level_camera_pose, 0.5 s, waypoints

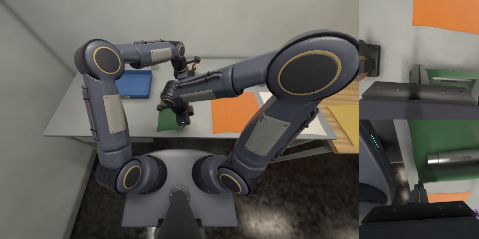R 42 538 264, 30 95 0, 0 0 100, 2. L 45 538 498, 29 96 0, 0 0 -100, 2. Base. Head 0 63. Camera 1489, 0 89 45, 100 0 0
R511635316530595500500500600002 L511634374529596500500500400002 B500500500 E500500

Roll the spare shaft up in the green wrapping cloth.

R499634316542591500500500600000 L499634374542591500500501400000
